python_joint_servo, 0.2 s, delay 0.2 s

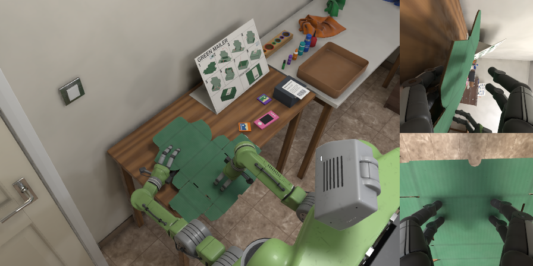R joints -5 -34 74 70 38 -116 -49, 489 -168 795, 27 1 -96, -4 100 0, 90, tips 18 -53 146, 18 53 147, -18 53 147, -18 -53 146. L joints -2 35 24 15 109 -80 99, 699 -58 852, 31 -94 -17, 5 -17 98, 79, tips 18 48 147, 18 -47 147, -18 -48 147, -18 48 147. Torso joints 625. Base. Camera -2 523 2182, 42 -45 -79, -72 -69 0
right.servo_j([-0.082, -0.593, 1.296, 1.221, 0.662, -2.027, -0.851])
right.gripper.move(0.090)
right.move_thumb(0.018, -0.053, 0.146)
right.move_index(0.018, 0.053, 0.147)
right.move_middle(-0.018, 0.053, 0.147)
right.move_ring(-0.018, -0.053, 0.146)
left.servo_j([-0.038, 0.604, 0.423, 0.260, 1.895, -1.400, 1.727])
left.gripper.move(0.079)
left.move_thumb(0.018, 0.048, 0.147)
left.move_index(0.018, -0.047, 0.147)
left.move_middle(-0.018, -0.048, 0.147)
left.move_ring(-0.018, 0.048, 0.147)
torso.move(0.625)
base.move(0.000, 0.000, 0.000)

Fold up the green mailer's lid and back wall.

right.servo_j([-0.074, -0.354, 1.365, 0.905, 0.801, -2.250, -0.725])
right.move_ring(-0.018, -0.053, 0.147)
left.servo_j([-0.040, 0.614, 0.416, 0.255, 1.890, -1.401, 1.729])
left.gripper.move(0.080)
left.move_middle(-0.018, -0.049, 0.147)
